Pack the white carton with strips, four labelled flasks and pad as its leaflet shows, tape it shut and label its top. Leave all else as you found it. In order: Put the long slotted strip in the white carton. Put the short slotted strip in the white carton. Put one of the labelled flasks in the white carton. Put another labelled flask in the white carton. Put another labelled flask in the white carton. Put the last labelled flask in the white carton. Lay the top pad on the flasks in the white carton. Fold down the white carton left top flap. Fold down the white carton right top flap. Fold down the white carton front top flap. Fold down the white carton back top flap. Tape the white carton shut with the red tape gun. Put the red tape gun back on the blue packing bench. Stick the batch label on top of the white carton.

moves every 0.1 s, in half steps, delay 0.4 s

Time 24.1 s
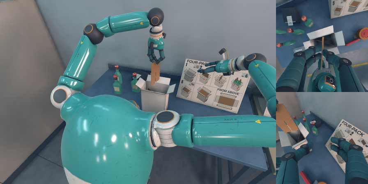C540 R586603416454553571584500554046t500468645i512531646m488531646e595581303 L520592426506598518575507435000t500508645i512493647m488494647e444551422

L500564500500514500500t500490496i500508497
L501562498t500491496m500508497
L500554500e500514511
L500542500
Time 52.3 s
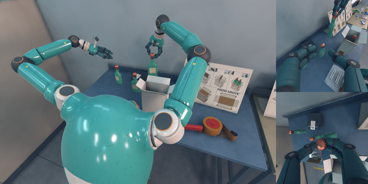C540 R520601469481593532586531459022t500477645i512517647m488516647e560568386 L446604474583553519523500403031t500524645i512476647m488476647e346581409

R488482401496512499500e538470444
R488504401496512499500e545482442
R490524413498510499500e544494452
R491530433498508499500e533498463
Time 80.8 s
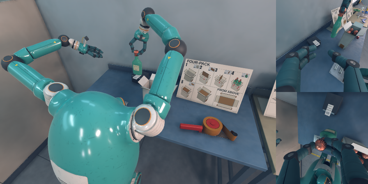C540 R495594467468594513593534484022t500475645i512514647m488514647e537563393 L427604480583553519523500403030t500524645i512477647m488477647e329582415

R552496409498506499500
R554510409498506499500
R548520418500504500500
R542528428498504499500
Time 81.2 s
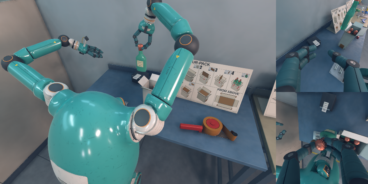C540 R503581452469594515592534481022t500475645i512514647m488514647e546555381 L427604480583553519523500403030t500524645i512477647m488477647e329582415

R529524451497504501500
R513512477
R502502494500500500500
R499498502
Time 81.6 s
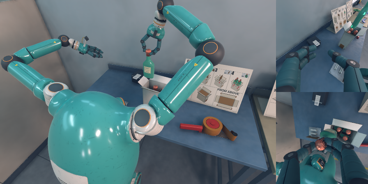C540 R513583433470594516591533477022t500475645i512514647m488514647e562557363 L427604480583553519523500403030t500524645i512477647m488477647e329582415

hold
hold
R497522501496502500500
R493546502494502500500e504506501
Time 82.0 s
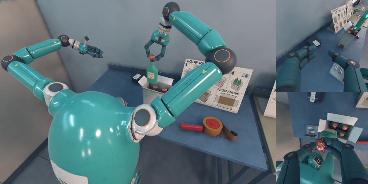C540 R517586426470594516591533475022t500475645i512514647m488514647e567559357 L427604480583553519523500403030t500524645i512477647m488477647e329582415

R493558502
R492554499
R488552498
R482542495
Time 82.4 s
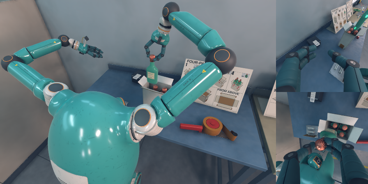C540 R517588426470594515591533474022t500475645i512514647m488514647e567560357 L427604480583553519523500403030t500524645i512477647m488477647e329582415

R484536498
R488532498
R496530500
R500526500
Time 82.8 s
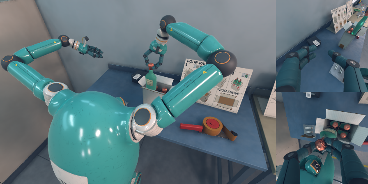C540 R515600427470594513591532473022t500475645i512514647m488514647e569562357 L427604480583553519523500403030t500524645i512477647m488477647e329581415

R500514500
hold
hold
R501528498e503504499
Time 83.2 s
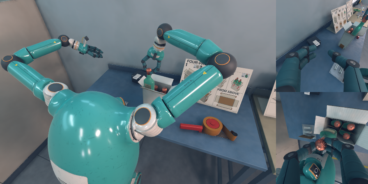C540 R512608426470595514591532473022t500475645i512514647m488514647e570565358 L427604480583553519523500403030t500524645i512477647m488477647e329581415

R503558499e510514497
R504574500e511524504
R504574501e511524504
R504576501e511526506
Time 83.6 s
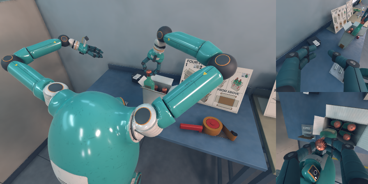C540 R512610426470595514591532473022t500475645i512514647m488514647e570565358 L427604480583553519523500403030t500524645i512477647m488477647e329581415

R503576499e510528508
R503574499e507524509
R502568501e504522512
R502550501e503518510
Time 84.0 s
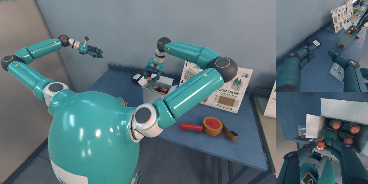C540 R513625426470595513591532473022t500475645i512514647m488514647e572569358 L427604480583553519523500403030t500524645i512477647m488477647e328582415

R500530500e502512505
R498516499e500506504
Re499500502
hold
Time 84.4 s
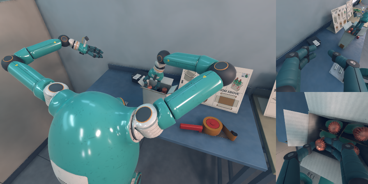C540 R513642426470595513591532473022t500475645i512514647m488514647e574575360 L427604480583553519523500403030t500524645i512477647m488477647e329582415

hold
R500500500t500516495i500487495m500487495
Rt500506499i500495499m500495499
Rt500499500i500501500m500501500
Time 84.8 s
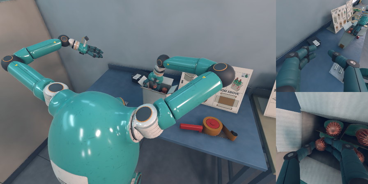C540 R513646427471595514591532473021t500475645i512514647m488514647e575577361 L427604480583553519523500403030t500524645i512477647m488477647e329582415

Rt500498500i500502500m500502500
Rt500497500i500503500m500504500
Rt500497500i500503500
Rm500503500
Rt500501500
R500496500t500504499i500501499
R507478498t500505500
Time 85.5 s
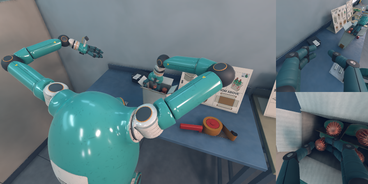C540 R513646427470595514591532473027t500472645i512516647m488516647e574576361 L427604480583553519523500403030t500524645i512477647m488477647e329582415

R513454494
R513428494t500502500
R512414496i500504500m500504500
R536422496511492498500i500505500m500505499
